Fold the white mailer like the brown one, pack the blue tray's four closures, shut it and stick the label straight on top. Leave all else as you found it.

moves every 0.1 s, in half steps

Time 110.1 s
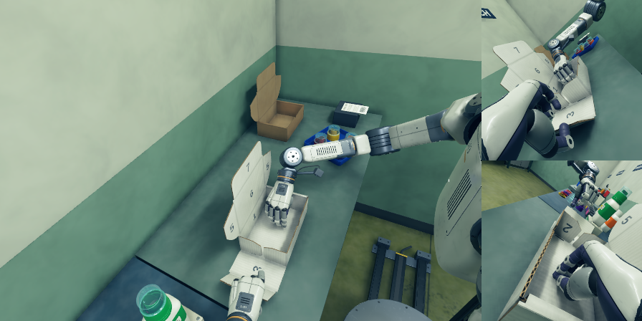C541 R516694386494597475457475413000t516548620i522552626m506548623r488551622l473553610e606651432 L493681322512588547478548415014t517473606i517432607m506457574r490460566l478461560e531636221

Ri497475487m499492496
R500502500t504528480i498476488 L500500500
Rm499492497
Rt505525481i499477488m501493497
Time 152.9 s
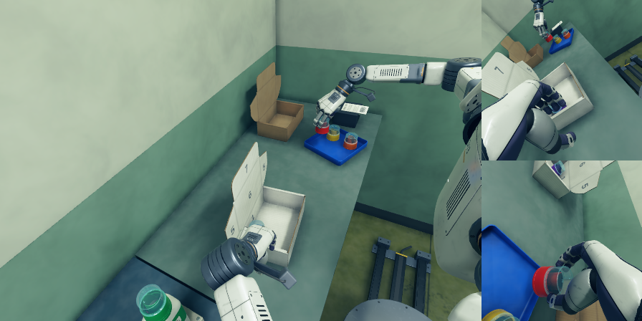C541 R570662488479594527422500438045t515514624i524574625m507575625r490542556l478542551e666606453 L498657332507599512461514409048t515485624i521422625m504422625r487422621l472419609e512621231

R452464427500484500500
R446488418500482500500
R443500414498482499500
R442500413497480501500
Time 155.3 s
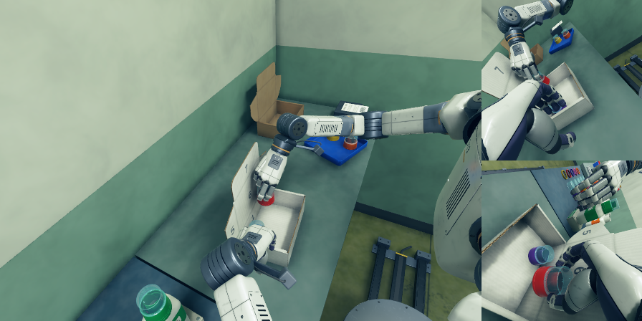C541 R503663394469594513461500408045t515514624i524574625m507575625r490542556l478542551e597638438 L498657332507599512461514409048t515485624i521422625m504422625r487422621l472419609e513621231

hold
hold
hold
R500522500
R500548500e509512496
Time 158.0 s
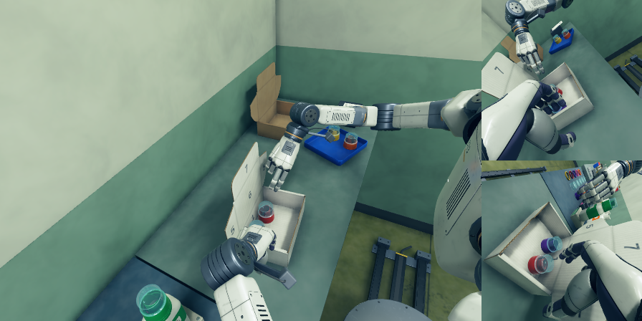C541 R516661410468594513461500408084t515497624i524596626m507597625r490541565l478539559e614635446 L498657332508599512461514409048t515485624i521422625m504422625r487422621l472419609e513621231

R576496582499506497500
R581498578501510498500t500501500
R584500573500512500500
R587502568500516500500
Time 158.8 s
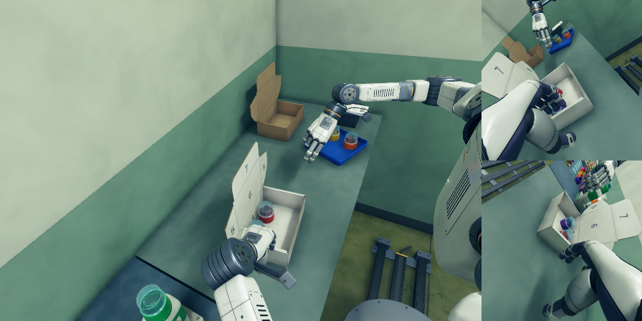C541 R552661440472594519444500417084t515498624i524596626m507597625r490540566l478539559e658616454 L498657332508599512461514409048t515485624i521422625m504422625r487422621l472419609e513621231

R591504565498520499500
R589504564498518499500
R588504563500518500500
R588504566500518500500
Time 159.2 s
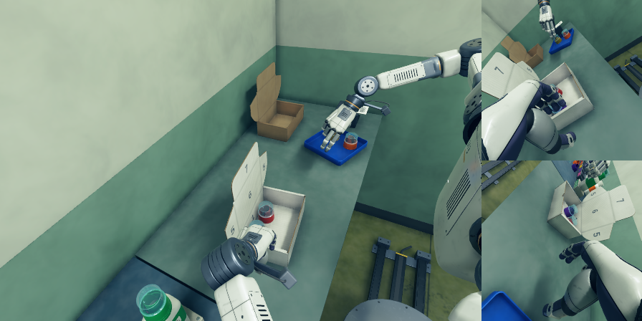C541 R572662453475594522434500425084t515498624i524596626m507597625r490540566l478539559e673588451 L498657332507599512461514409048t515485624i521422625m504422625r487422621l472419609e513621231

R592502568500520500500
R590502567500520500500
R587506568500518500500
R583512574500514500500
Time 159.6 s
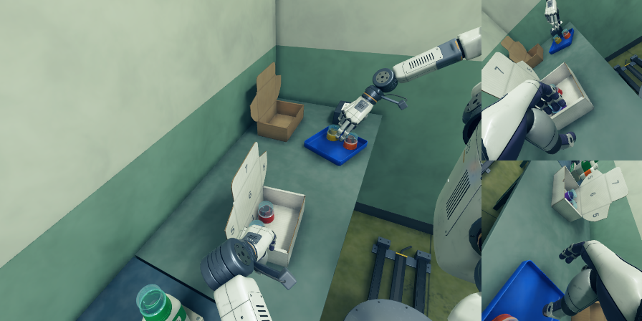C541 R591663468478594526424500435084t515498624i524596626m507597625r490540566l478539559e679572444 L498657332508599512461514409048t515485624i521422625m504422625r487422621l472419609e513621231

R573520580501512498500e525514487
R552524571e512530500
R532526561e495530511
R519520545
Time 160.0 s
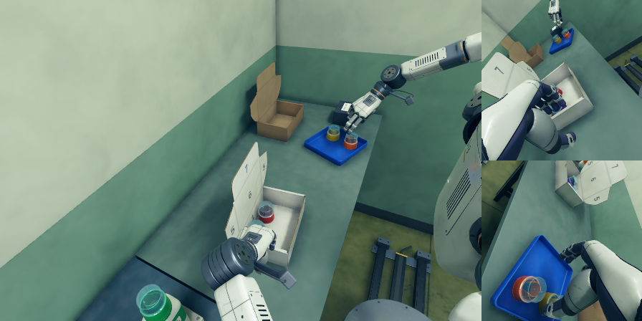C541 R603667483480594527420500440084t515498624i524596626m507597625r490540566l478539559e682577444 L498656332507599512461514409048t515485624i521422625m504422625r487422621l472419609e513621231

R512514529
R506506513500500500500
hold
hold
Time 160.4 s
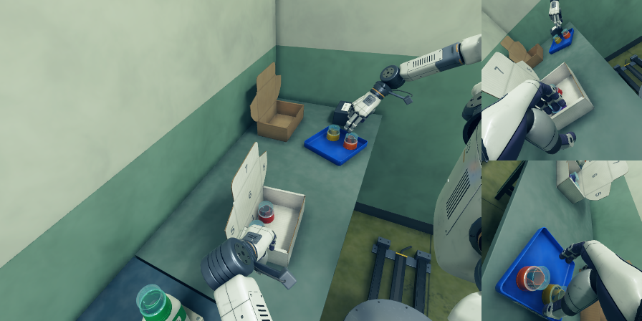C541 R604669487480594527420500439084t515498624i524596626m507597625r490540566l478539559e681579445 L498657332507599512461514409048t515485624i521422625m504422625r487422621l472419609e513621231

hold
R498524499t500512500i500489500m500488500
R497548498
R496562500t500511500i500490500m500488500
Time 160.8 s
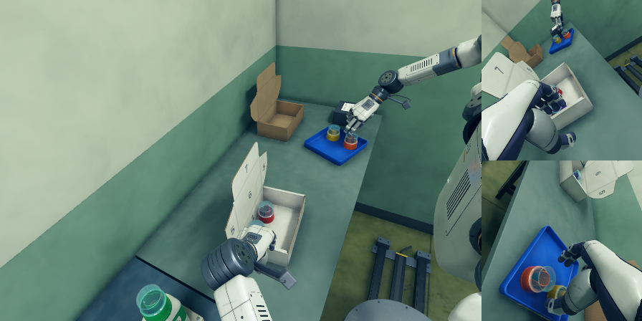C541 R604675486480594527420500440063t515508624i524586626m507586625r490540566l478539559e680581446 L498657332507599512461514409048t515485624i521422625m504422625r487422621l472419609e513621231

R497562501t500511500i500489500m500488500
R500552500t500510500i500489500m500489500
R500538500t500509500i500494500m500495500
R501524498t500498500
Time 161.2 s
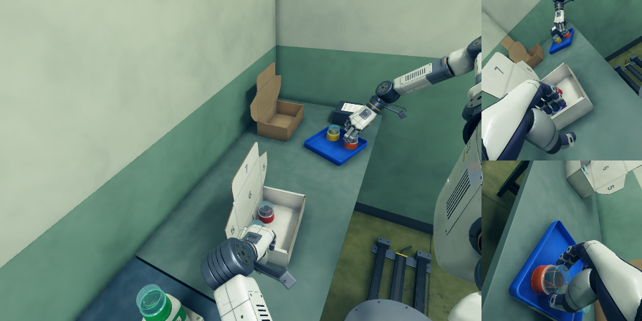C541 R604685486480594527420500440047t514515625i524578626m507577625r490540566l478539559e677587448 L498657332507599512461514409048t515485624i521422625m504422625r487422621l472419609e513621231

R501516498t501503499i499497499m500498499
Rt502508499i499495499m500496499r500500497l500500498
R502504501t502512499i499495499m500495499l501500497
hold
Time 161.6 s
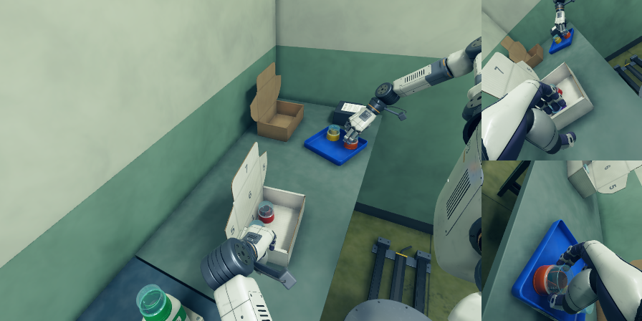C541 R604686486480594527420500439046t514515624i524577625m507577625r491540563l479539557e677588449 L498657332507599512461514409048t515485624i521422625m504422625r487422621l472419609e513621231

Rt502512498i500494499m500494499r500500497l501501498
Rl501500498
R500500500t502511499r499500497l500500498
R500490500
R500472500t502512499r500500497l500500498
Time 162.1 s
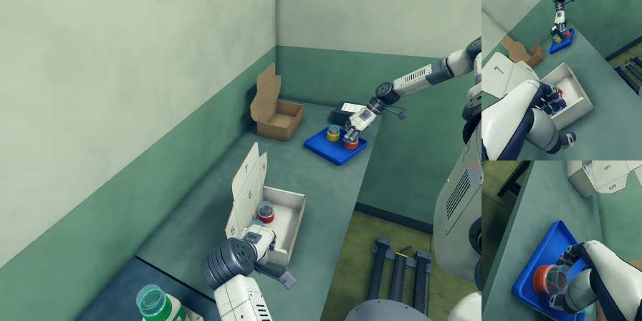C541 R604685486480594527420500439046t515515624i524576625m507576625r490540560l479540554e677588449 L498657332507599512461514409048t515485624i521422625m504422625r487422621l472419609e513621231

R499446502
R500424500r500501498l500501498
R496404495
R488396490500498500500
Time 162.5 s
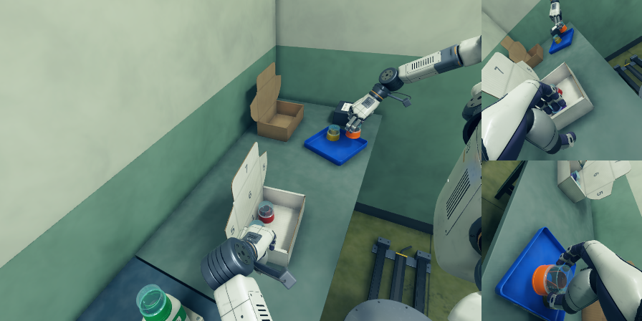C541 R603668486480594527420500439046t516515624i524577625m507576625r490541558l478541552e681580445 L498657332507599512461514409048t515485624i521422625m504422625r487422621l472419609e513621231

R464414470500492500500r500501499l500501499
R440446450500488500500
R422474436500486500500
R417490430498484499500r499501499
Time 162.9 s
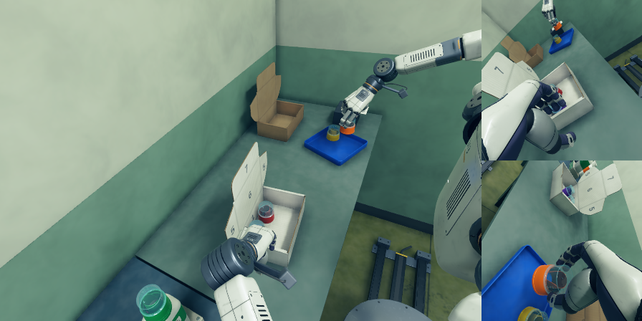C541 R590658475478594525426501433046t516515624i524577625m507576625r490542557l478541551e681577444 L498657332507599512461514409048t515485624i521422625m504422625r487422621l472419609e513621231

R415498429499484502500
R415500429499484502500
R414500426500482500500
R416500427500484500500
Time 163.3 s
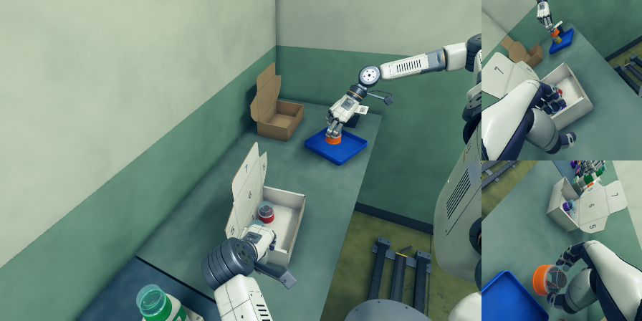C541 R572658460475594522435501424046t516515624i524577625m507576625r489542556l478542551e674588450 L498657332507599512461514409048t515485624i521422625m504422625r487422621l472419609e513621231

R415500429499484502500
R415500429499484502500
R413500428500484500500
R414498426500484500500
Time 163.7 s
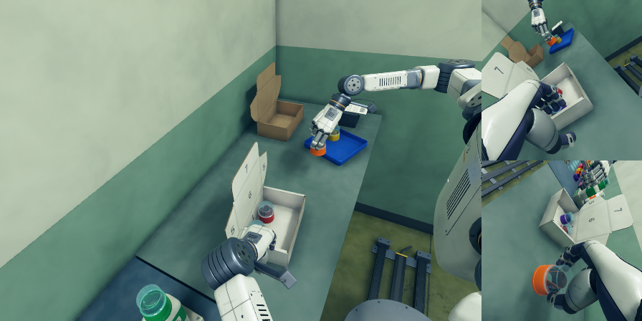C541 R554657444473594519444500417046t516515624i524577625m507576625r489542556l478542551e661607455 L498657332507599512461514409048t515485624i521422625m504422625r487422621l472419609e512621231

R417498430500484500500
R418500428500482500500
R416500427499482502500
R417500426499484502500
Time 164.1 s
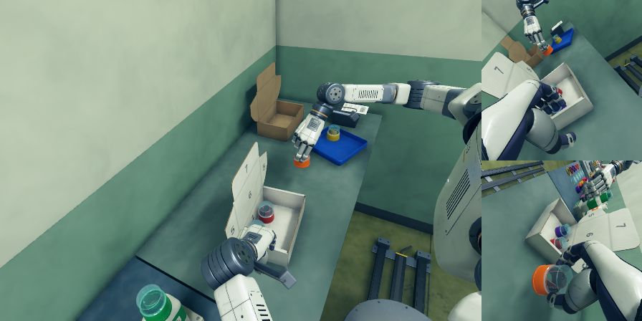C541 R536657429470594515455500411046t516515624i524577625m507576625r489542556l478542551e640622455 L498657332507599512461514409048t515485624i521422625m504422625r487422621l472419609e512621231

R423502420500488500500
R431504411500490500500
R447506405502494501500
R460508399502496501500t500512499i499494500
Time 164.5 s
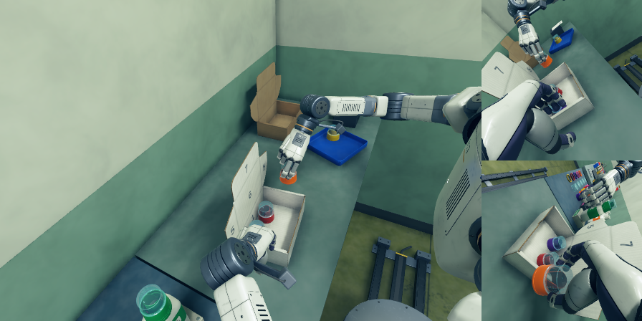C541 R522659410470594514461501408046t516515624i524577625m507576625r489542556l478542551e621629451 L498657332507599512461514409048t515485624i521422625m504422625r487422621l472419609e512621231

R469510397
R469512392
R471512394
R471512396
